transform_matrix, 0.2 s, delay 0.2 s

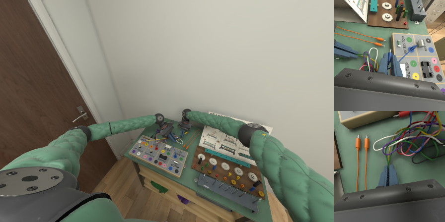R 793 139 20, -43 2 -90, 6 100 0, 3. L 679 181 84, -19 -69 -70, -96 27 -1, 11. Camera 147 37 827, 72 28 -63, 36 -93 0
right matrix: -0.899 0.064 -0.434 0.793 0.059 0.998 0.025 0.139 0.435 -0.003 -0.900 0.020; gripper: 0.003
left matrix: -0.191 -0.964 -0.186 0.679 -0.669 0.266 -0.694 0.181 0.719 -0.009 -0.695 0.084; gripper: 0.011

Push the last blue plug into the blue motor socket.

right matrix: -0.899 0.064 -0.434 0.794 0.059 0.998 0.024 0.139 0.434 -0.004 -0.901 0.020; gripper: 0.000
left matrix: -0.376 -0.846 -0.378 0.647 -0.589 0.533 -0.607 0.176 0.715 -0.005 -0.699 0.119; gripper: 0.000
